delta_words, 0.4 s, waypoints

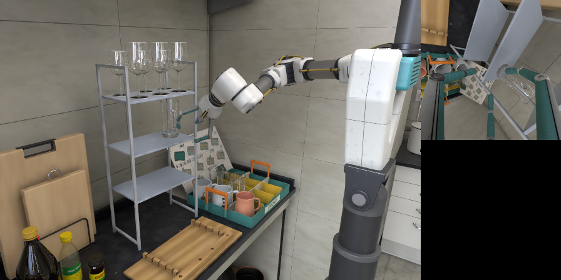R -69 317 1111, -44 66 60, -44 -75 50, 80, tips 0 -46 200, 40 23 199, -40 23 199. Base. Camera 746, 0 31 95, 100 -1 0

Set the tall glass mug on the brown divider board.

R left 25 up 16 near 3 cw 5 tipleft 3 close 1t500500500i500500500m500500500 B500500500
